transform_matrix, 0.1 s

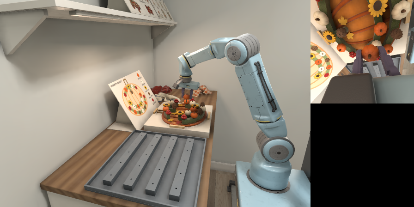R 475 -242 1028, 7 -10 -99, -99 14 -9, 35. Base. Camera 291 802 1363, 30 -89 -34, -95 -31 -4
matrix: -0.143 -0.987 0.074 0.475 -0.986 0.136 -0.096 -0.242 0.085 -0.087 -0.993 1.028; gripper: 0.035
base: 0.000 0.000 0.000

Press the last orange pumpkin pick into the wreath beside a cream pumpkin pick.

matrix: -0.161 -0.985 0.067 0.452 -0.970 0.145 -0.196 -0.301 0.183 -0.097 -0.978 1.020; gripper: 0.000
